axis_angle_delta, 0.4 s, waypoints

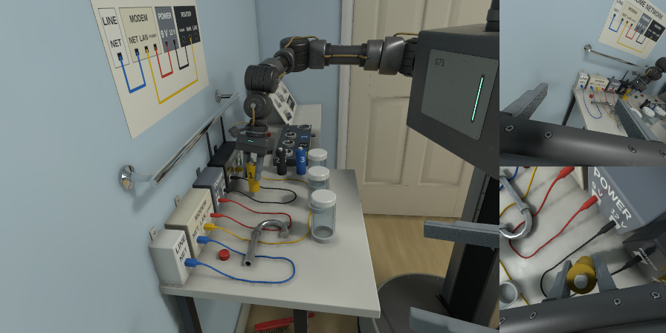R 619 -145 81, 22 26 -94, 76 -65 0, 33. L 468 458 273, 79 -59 -14, -58 -81 12, 110. Camera 648 674 528, -3 -89 -45, -99 8 -10

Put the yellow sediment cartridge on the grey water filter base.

right position: -3.7 -5.7 6.7; rotation: -0.02 -0.01 -1.00 13.1; gripper: 2.6
left position: -0.1 0.0 0.1
